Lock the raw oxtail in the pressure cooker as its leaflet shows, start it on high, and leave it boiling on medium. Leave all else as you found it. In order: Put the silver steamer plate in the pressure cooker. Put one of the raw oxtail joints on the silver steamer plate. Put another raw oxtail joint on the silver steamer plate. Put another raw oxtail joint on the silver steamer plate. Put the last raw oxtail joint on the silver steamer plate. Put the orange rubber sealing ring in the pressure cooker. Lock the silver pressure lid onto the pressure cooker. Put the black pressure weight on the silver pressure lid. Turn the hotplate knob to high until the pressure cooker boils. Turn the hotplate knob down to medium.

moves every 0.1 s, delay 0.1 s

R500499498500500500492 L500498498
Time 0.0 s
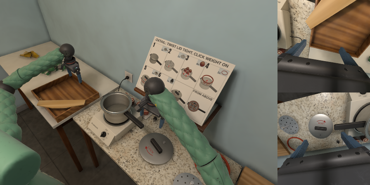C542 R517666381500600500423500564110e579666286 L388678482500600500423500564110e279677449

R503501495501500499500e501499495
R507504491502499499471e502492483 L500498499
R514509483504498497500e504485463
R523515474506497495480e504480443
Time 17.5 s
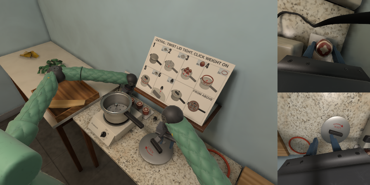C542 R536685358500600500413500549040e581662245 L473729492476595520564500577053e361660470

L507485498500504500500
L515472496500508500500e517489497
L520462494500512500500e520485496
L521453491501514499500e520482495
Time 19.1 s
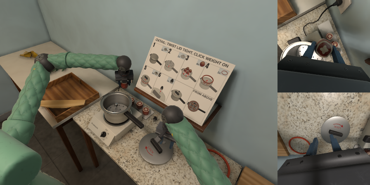C542 R536685358500600500413500549040e581662245 L476674462496595532599499513053e354635464

L478503474499508500500
L480512475499507500500
L483516478500506500500
L488514484500504500500
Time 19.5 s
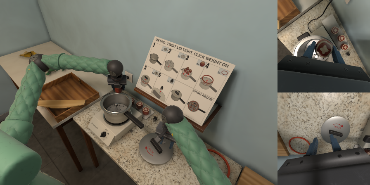C542 R536685358500600500413500549040e581662245 L467677451500595531600500501053e346636464

L492508490
L495503494499501500500
hold
hold
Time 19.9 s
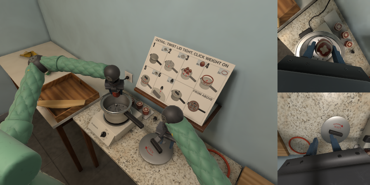C542 R536685358500600500413500549040e581662245 L465681448501595531600500498053e343638464

hold
L499503500
L499510500
L499521500e504509503
L499529501
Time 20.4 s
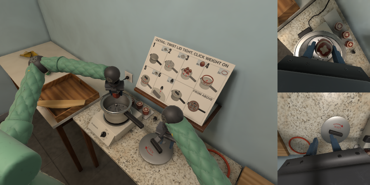C542 R536685358500600500413500549040e581662245 L465684448500595531600500498053e343640465

L499536501
L499537500
L499533500
L498527500e503514504
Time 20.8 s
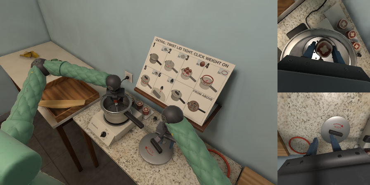C542 R536685358500600500413500549040e581662245 L465699448500595531600500498053e344646467

L498519500e504508502
L499512499
L499508499
L499504500500500500513
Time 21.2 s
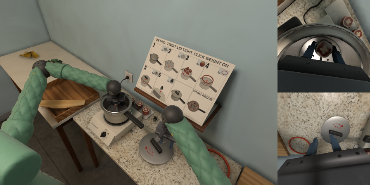C542 R536685358500600500413500549040e581662245 L465707448500595531600500498053e344649468

L499502500
hold
hold
L499498500
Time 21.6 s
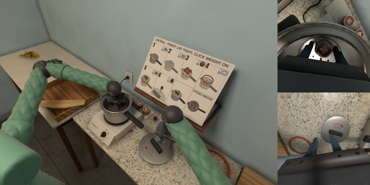C542 R536685358500600500413500549040e581662245 L465708448500595531600500498066e344650468

hold
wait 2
L499493500
L499486500
L499474499
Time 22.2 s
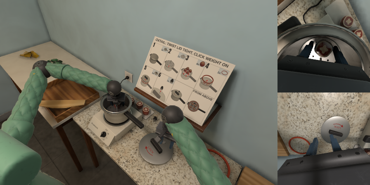C542 R536685358500600500413500549040e581662245 L465707448500595531600500498066e344650468

L498464499
L499456499499499500500e503484496
L501454500498497500505e505481495
L504452501495494499500e508482495
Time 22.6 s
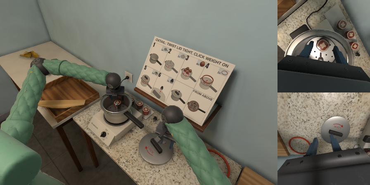C542 R536685358500600500413500549040e581662245 L465692448500595530600500499066e343644466

L506451501492491499509e511484496
L510453503490488499500e515487497
L514461505489487498503e519492498
L519474508488486497500e521498500
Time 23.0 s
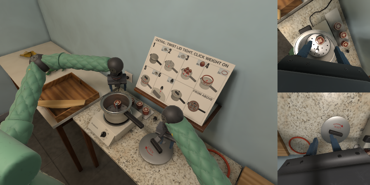C542 R536685358500600500413500549040e581662245 L469672449498598519599499514078e346636464

L523489510488486496500e522504502
L528507513488486496500e524512504
L532519516489486495500
L535527517489486494500
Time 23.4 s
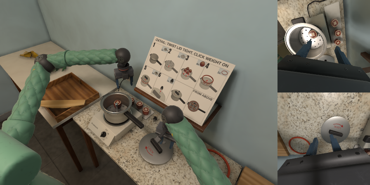C542 R536685358500600500413500549040e581662245 L480670454501600501594498534078e354637464

L536530518489486494500
L536532518489486494500e527525505
L535532517490487494500
L532533513491488494500
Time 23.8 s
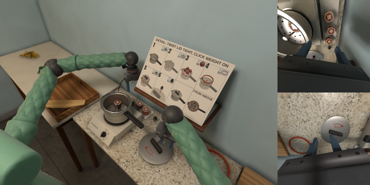C542 R536685358500600500413500549040e581662245 L496684462511598486585499553078e363646467

L528536508492490495500
L521540501494492496500e517526503
L514542494497495497500
L507542488499497498500
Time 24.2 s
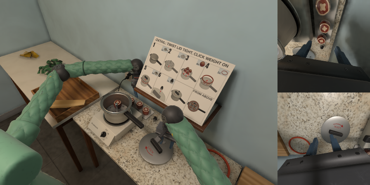C542 R536685358500600500413500549040e581662245 L507700464519596477577500564078e370656468

L503541485
L500530487e506517502
L499520491e505511501
L499508496e506506500
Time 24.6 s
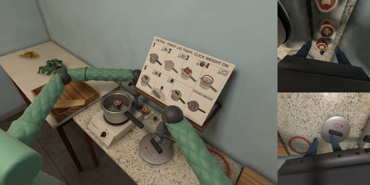C542 R536685358500600500413500549040e581662245 L509715459520595477576500565078e371664469

Le506505499
hold
hold
hold
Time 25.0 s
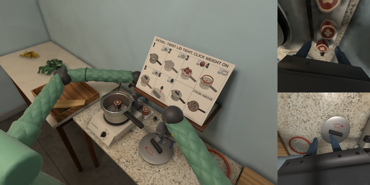C542 R536685358500600500413500549040e581662245 L509717458520595477576500565078e371665469

hold
L500500499
L502501499
L505504498
L507507497
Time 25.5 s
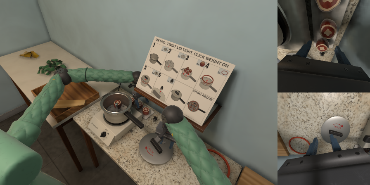C542 R536685358500600500413500549040e581662245 L509717458520595477576500565078e371665469

L508512493
L508515490
L506518487
L505518486
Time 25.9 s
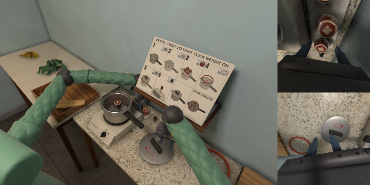C542 R536685358500600500413500549040e581662245 L513722456520595477576500565078e375667469

L503514489e511509499
L501508493e510506499
L499503497e508503499
Le507504499
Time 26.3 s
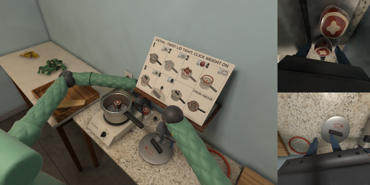C542 R536685358500600500413500549040e581662245 L515729451520595477576500565078e377670469

hold
L499498500499500500470
hold
hold
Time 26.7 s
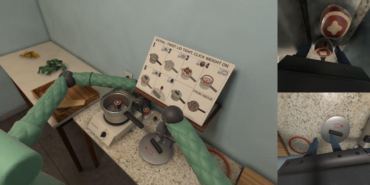C542 R536685358500600500413500549040e581662245 L515729451520595477576500565078e377670469

hold
L499499500
hold
hold
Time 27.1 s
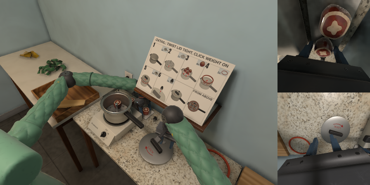C542 R536685358500600500413500549040e581662245 L515729451520595476576500565058e377670469

hold
hold
hold
L498492502500498500500
L497484506500495500500
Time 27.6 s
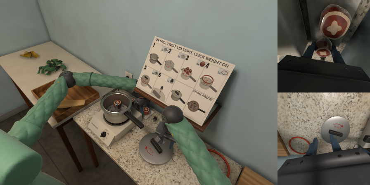C542 R536685358500600500413500549040e581662245 L515729451520595477576500565053e377670469

L495469511500490500500
L493458516500487500500e495482499
L490449518501485499500e491477499
L487450516501484500500e488479499
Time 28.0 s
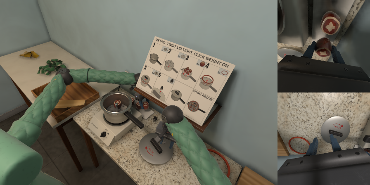C542 R536685358500600500413500549040e581662245 L513716457523595480565500576053e374665469

L482450514500484500500e485480499
L478451513500484500500e482478498
L475454509500485500500e480480498
L473455505500486500500e479483498
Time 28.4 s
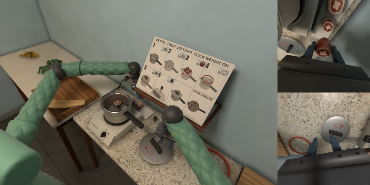C542 R536685358500600500413500549040e581662245 L506696462527595487545499589053e365654468

L473460498500488500500e480483497
L473463491500489500500
L475468483499490500500
L476471477499492500500
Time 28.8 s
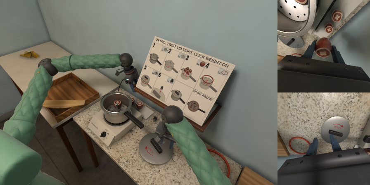C542 R536685358500600500413500549040e581662245 L495680461530595492529499596053e354645467

L477479473500493500500e486490497
L477486470500492500500e486491497
L478495469500492500500e487493497
L479504469500491500500
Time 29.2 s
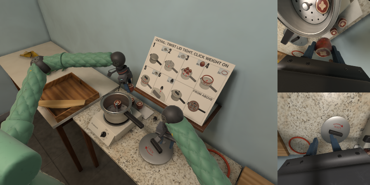C542 R536685358500600500413500549040e581662245 L486673449531595495517499598053e346640465

L481512469499491500500
L483516473499491500500
L487514480500493500500
L491509486500495500500
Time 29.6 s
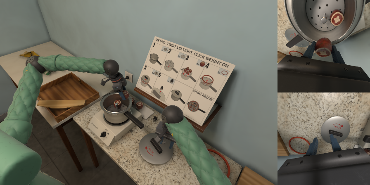C542 R536685358500600500413500549040e581662245 L479679437531595499504500600053e339640464

L496503493
hold
hold
hold
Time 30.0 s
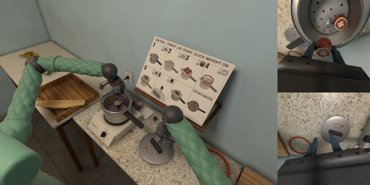C542 R536685358500600500413500549040e581662245 L477681435531595500501500600053e338640464

L498503500e502502501
L498510500e503503501
L498520500
L498529500
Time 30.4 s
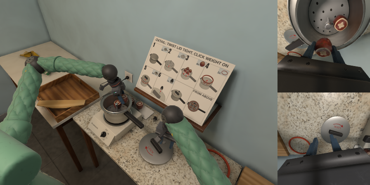C542 R536685358500600500413500549040e581662245 L477684435531595500501500600053e338640464

L498536500
L498537500e504518505
L499533500e504514504
L499527499
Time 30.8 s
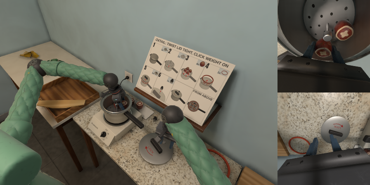C542 R536685358500600500413500549040e581662245 L477699435531595500501500600053e338647466

L499518499
L498513500
L498508500
L499504500500500500513
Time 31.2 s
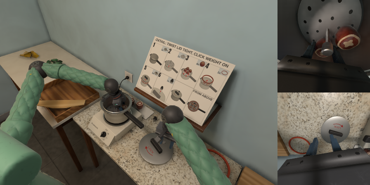C542 R536685358500600500413500549040e581662245 L477707435531595500501500600053e338650467

hold
hold
hold
hold
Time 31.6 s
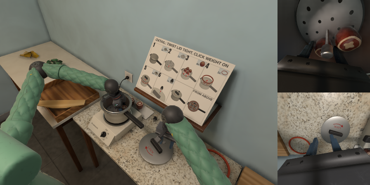C542 R536685358500600500413500549040e581662245 L477708435531595500501500600066e338651467

hold
L499493499
L499485499
L499473500e503490498
L499463500e503485497
L500456502e504483496
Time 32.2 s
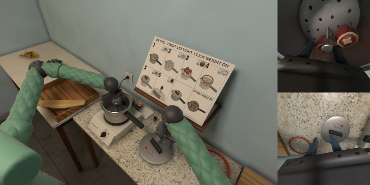C542 R536685358500600500413500549040e581662245 L477703435531595500501500600066e338649467

L501456506500500500506
L504458517
L507459527500500500510
L510467534e512493499
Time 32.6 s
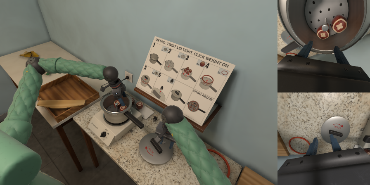C542 R536685358500600500413500549040e581662245 L478685438531595500501500600072e338642465

L512477537500500501500e515495500
L515489539500500502500e520500502
L516502539500500502500e524504503
L518515541501499503500
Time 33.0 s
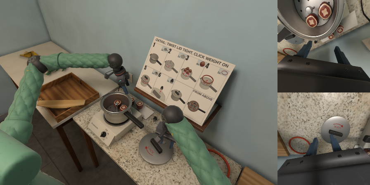C542 R536685358500600500413500549040e581662245 L483675453529596499502500600076e342639465

L517524539501499504503
L514532534501499506500
L509536528501500507500e527514504
L502541521501499508500e523512503
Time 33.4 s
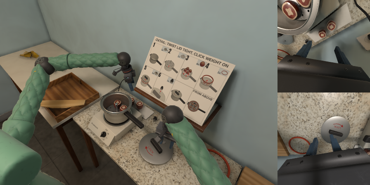C542 R536685358500600500413500549040e581662245 L491684470523597499501500600079e352643466

L496545514501499510500e521513503
L490547507501499511500e518515503
L488546504500499511500e517516503
L489535501500499508500e514512502
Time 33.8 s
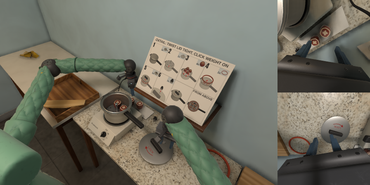C542 R536685358500600500413500549040e581662245 L490703477509600500500500600079e358647467

L493521500500499505500
L496509499501500503500
hold
L498499500500500500500
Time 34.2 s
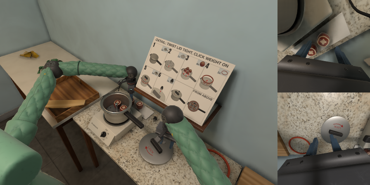C542 R536685358500600500413500549040e581662245 L487714477500600500499500600079e361650468

hold
hold
L500500500
L501502500
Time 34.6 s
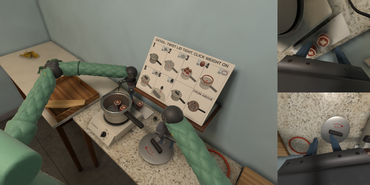C542 R536685358500600500413500549040e581662245 L487714477500600500499500600079e361650468

L501505501
L502508501
L501513501
L499518500
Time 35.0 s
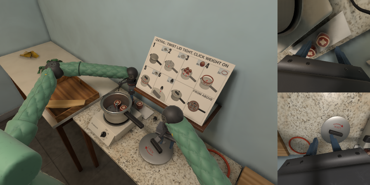C542 R536685358500600500413500549040e581662245 L488717478500600500499500600079e362651468

L497522499
L495523498e505512502
L495518498
L497509499
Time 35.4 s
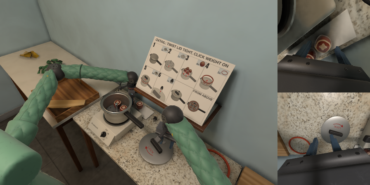C542 R536685358500600500413500549040e581662245 L488726477500600500499500600079e362656469

L498504499
hold
hold
L499499500500500500469
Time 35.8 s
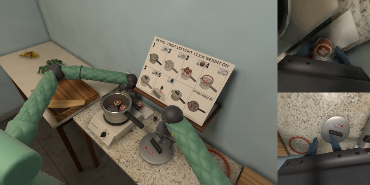C542 R536685358500600500413500549040e581662245 L487729477500600500499500600079e361657469

hold
hold
hold
hold
hold
